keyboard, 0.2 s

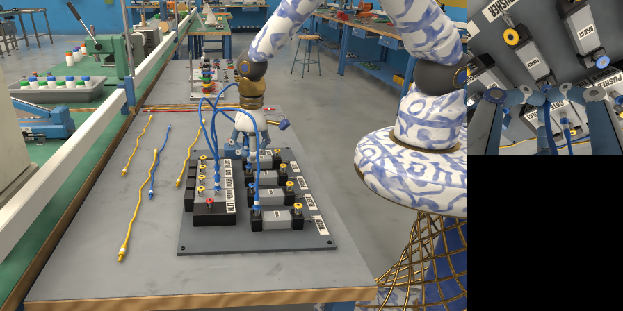R 43 419 815, 0 100 0, -84 0 -54, 7, tips 0 -9 129, 11 4 132, -13 5 132. Base. Camera 1309, 0 45 89, 100 1 0

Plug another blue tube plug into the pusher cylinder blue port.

> x7
